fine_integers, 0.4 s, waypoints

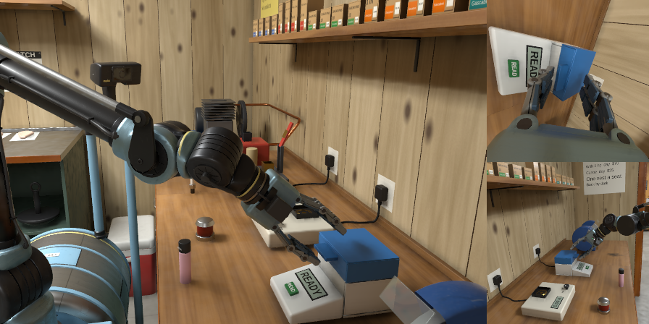R 519 625 993, 0 77 -64, 0 64 77, 61. Camera 1171 338 1325, -94 20 -26, 21 98 1
51936,62524,99341,58,-28466,-13279,6120

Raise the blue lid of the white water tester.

52089,64464,99784,-58,-28503,-13076,6121
